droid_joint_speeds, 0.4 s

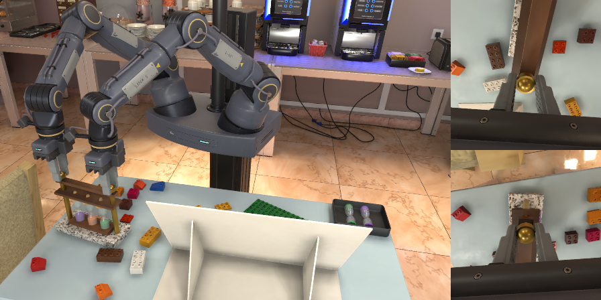R joints 0 54 11 69 -32 63 -81, 595 -161 177, 0 0 -100, -97 -23 0, 23. L joints -35 65 -27 64 6 61 120, 575 3 178, 0 0 -100, -98 -21 -1, 24. Torso joints 526. Base. Camera 1158 632 742, -78 -39 -48, -46 89 3

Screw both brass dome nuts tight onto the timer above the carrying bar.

[-0.24, -0.02, -0.44, 0.01, 0.38, -0.10, 1.89, 1.00, 0.22, -0.08, 0.45, 0.01, -0.45, -0.01, -1.83, 1.00, 0.000, 0.000, 0.000, 0.000]
